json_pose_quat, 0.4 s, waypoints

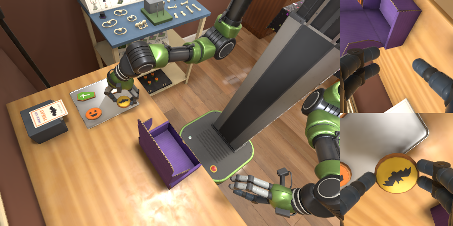R 545 -269 863, 3 2 -100, -83 55 -2, 50, tips 0 -34 145, 12 33 146, -12 33 146. L 416 222 927, 48 -68 -56, -24 51 -83, 40, tips 0 29 146, 12 -28 147, -12 -28 147. Base. Camera 680 145 1486, -36 -37 -86, -82 56 11
{"right": {"position": [0.545, -0.269, 0.863], "rotation": [0.019, -0.472, 0.881, 0.000], "gripper": 0.050, "thumb": [0.000, -0.034, 0.145], "index": [0.012, 0.033, 0.146], "middle": [-0.012, 0.033, 0.146]}, "left": {"position": [0.416, 0.222, 0.927], "rotation": [0.163, -0.224, 0.853, -0.442], "gripper": 0.040, "thumb": [0.000, 0.029, 0.146], "index": [0.012, -0.028, 0.147], "middle": [-0.012, -0.028, 0.147]}, "base": [0.000, 0.000, 0.000]}

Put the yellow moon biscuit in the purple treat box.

{"right": {"position": [0.476, -0.235, 0.892], "rotation": [0.084, -0.240, 0.967, 0.016], "gripper": 0.036, "thumb": [0.000, -0.027, 0.143], "index": [0.012, 0.026, 0.145], "middle": [-0.012, 0.026, 0.145]}, "left": {"position": [0.415, 0.222, 0.927], "thumb": [0.000, 0.028, 0.146]}}
